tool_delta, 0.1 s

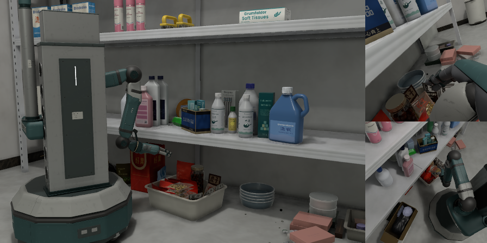R -122 469 1932, 45 46 77, 86 2 -51, 96, tips 15 -12 123, 21 106 124, 4 106 125. Camera 807, 0 15 99, 100 0 0

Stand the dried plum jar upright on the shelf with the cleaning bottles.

R499502502i500500500
